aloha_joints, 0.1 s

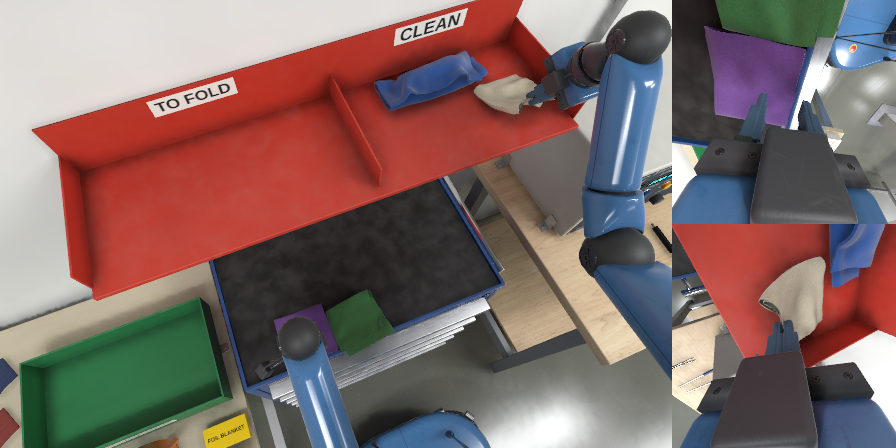R joints 18 57 79 8 -112 -103, 718 -391 385, 43 0 -90, 90 0 43, 3. L joints -2 9 101 0 -107 -88, 491 202 43, 4 0 -100, -100 1 -4, 44. Torso joints 844. Base. Camera 329 178 991, 42 -15 -90, -37 -93 -2
[-0.033, 0.152, 1.759, 0.000, -1.876, -1.544, 0.47, 0.312, 0.995, 1.386, 0.140, -1.952, -1.802, 0.03, 0.844, 0.000, 0.000, 0.000]

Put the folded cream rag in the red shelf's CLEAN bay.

[-0.033, 0.152, 1.759, 0.000, -1.875, -1.544, 0.47, 0.320, 0.951, 1.457, 0.158, -1.958, -1.795, 0.00, 0.844, 0.000, 0.000, 0.000]
